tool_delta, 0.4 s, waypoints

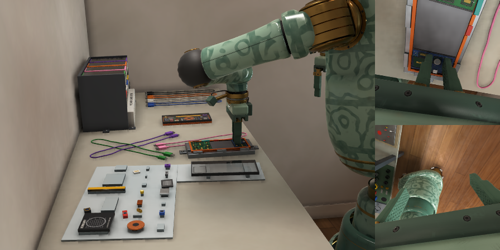R 474 396 1565, 1 100 -1, 76 0 65, 110. L 138 492 1364, 0 100 0, -10 0 100, 20. Base. Camera 1285, -1 31 95, 100 3 0

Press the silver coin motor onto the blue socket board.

R500500499 L500499498500500500506 B500500500
